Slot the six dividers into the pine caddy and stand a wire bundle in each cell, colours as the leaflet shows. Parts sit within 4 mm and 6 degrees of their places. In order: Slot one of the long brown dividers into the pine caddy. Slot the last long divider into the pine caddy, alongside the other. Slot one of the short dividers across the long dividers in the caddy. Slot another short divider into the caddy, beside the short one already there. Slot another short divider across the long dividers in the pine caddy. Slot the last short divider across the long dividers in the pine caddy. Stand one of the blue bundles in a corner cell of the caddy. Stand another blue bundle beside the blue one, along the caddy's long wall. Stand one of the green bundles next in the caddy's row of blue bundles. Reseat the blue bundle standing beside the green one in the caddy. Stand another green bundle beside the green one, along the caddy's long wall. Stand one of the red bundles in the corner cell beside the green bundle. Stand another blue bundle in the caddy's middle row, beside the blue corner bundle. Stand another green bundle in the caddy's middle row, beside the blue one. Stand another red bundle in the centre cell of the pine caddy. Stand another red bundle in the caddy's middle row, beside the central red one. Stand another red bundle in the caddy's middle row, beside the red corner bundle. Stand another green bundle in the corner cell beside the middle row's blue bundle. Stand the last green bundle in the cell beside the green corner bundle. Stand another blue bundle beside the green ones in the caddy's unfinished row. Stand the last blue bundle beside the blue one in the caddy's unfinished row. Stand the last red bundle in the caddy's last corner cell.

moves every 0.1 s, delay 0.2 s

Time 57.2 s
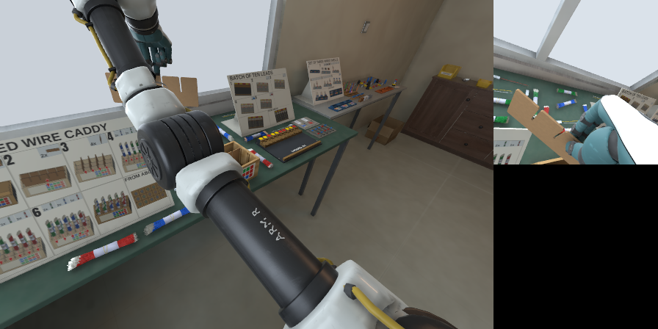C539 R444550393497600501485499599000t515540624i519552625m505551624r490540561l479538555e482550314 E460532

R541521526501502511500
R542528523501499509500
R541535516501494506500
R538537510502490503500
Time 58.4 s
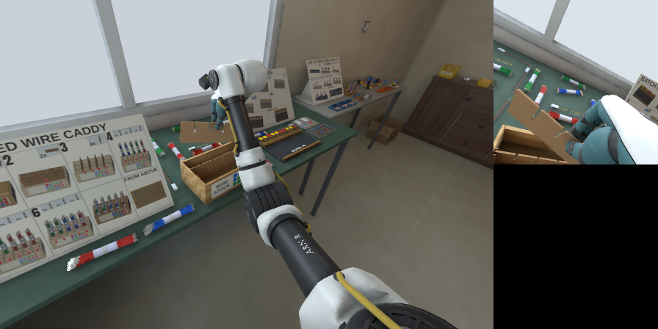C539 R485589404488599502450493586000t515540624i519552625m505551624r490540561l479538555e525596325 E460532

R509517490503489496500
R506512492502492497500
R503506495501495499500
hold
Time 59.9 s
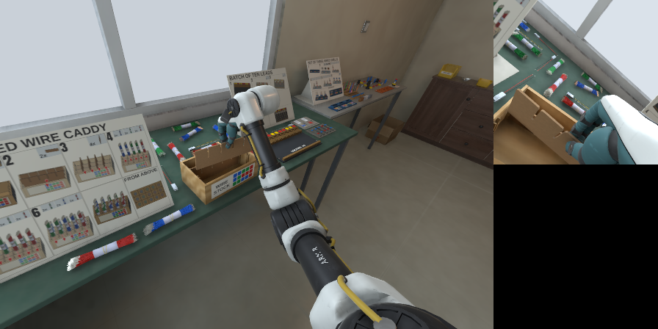C539 R492600400495600505432493573000t515540624i519552625m505551624r490540561l479538555e536602322 E460532

R499500499499496499500
R500500498499496500500
R500499498499496500500
R499499498499496499500
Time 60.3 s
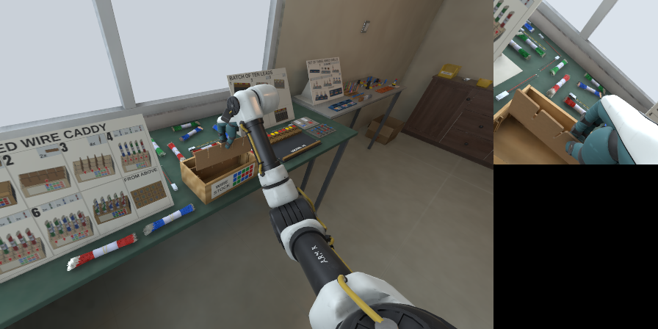C539 R491601400496600503429495570000t515540624i519552625m505551624r490540561l479538555e535601323 E460532

R498500499499496499500
R498500499499496500500
R499499499499496500500
R500500498
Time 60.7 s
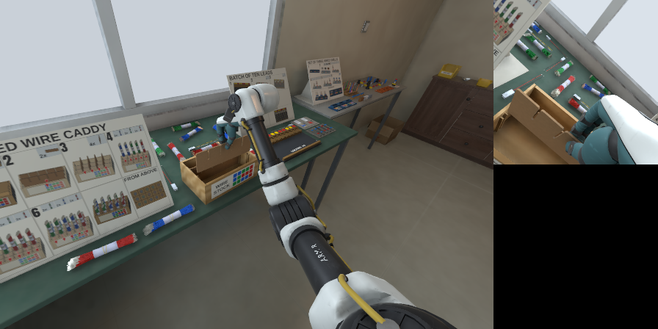C539 R491601399496600501425497565000t515540624i519552625m505551624r490540561l479538555e535600324 E460532

R500502498
R500504498
R500504499
R500504499
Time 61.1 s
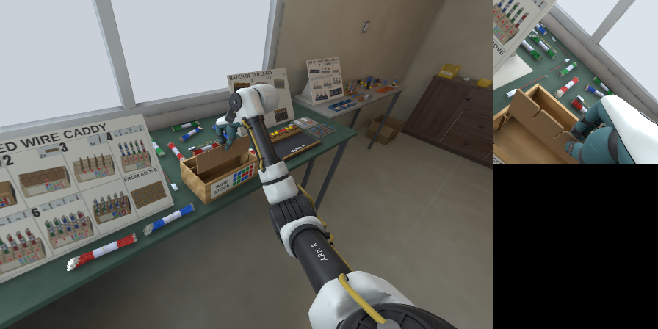C539 R491603399496600500423497564000t515540624i519552625m505551624r490540561l479538555e535600324 E460532

R500504499
R500504498
R500504498
R500504498
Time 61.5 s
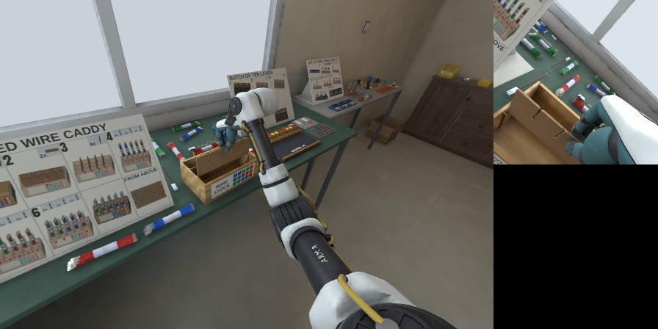C539 R491605400496600500423497564000t515540624i519552625m505551624r490540561l479538555e536601323 E460532

R500504499
R500503499
hold
hold
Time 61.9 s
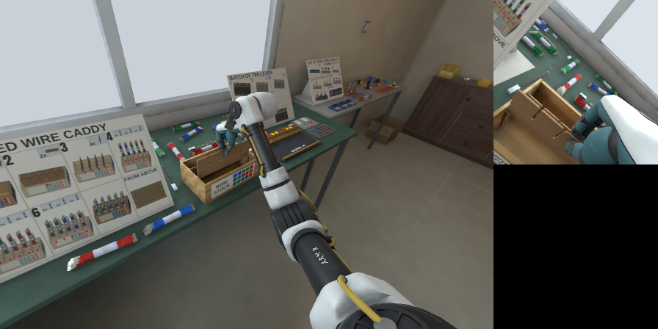C539 R491608400497600500423497564000t515540624i519552625m505551624r490540561l479538555e536602322 E460532

hold
R500507498
R500518498
R500527498499499499500
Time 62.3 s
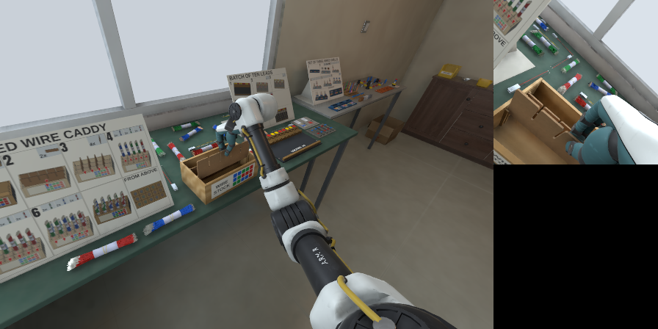C539 R491608400496600501423497564000t515540624i519552625m505551624r490540561l479538555e537603322 E460532

R500528499
R500524499
R501517498
R500508498
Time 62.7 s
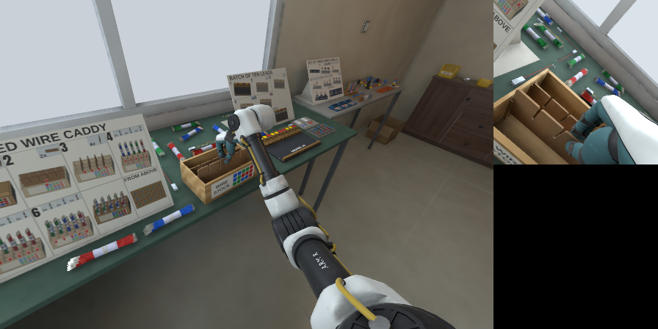C539 R491621399497600499423498563000t515540624i519553625m505551624r490540561l479538555e538607319 E460532

R500501498
hold
hold
Rt503524489i501486494m500489493
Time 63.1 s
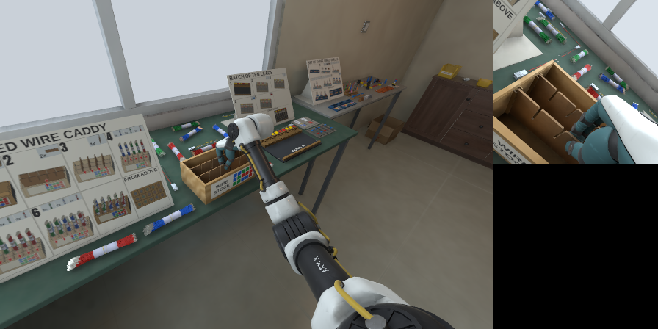C539 R491623399497600500422498563000t515540624i519553625m505551624r490540561l479538555e539608318 E460532

Rt501508497i500495498m500496498
Rt500499500i499501500m500501500
Rt500497500i499503500m500503500
Rt500495500i499504500m500505500
Rt500495500i501506500m500507500r500500502l500500502
Ri503504500m501506500
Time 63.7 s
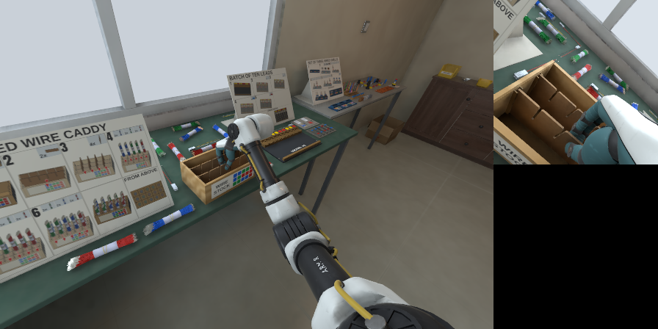C539 R491623399497600500423498563003t515537624i518556625m505554625r490540561l479538555e539608318 E460532

Ri504502500r500500503
Rl500500502
Ri502500500m501500501r500500502
Ri502500500r500500502
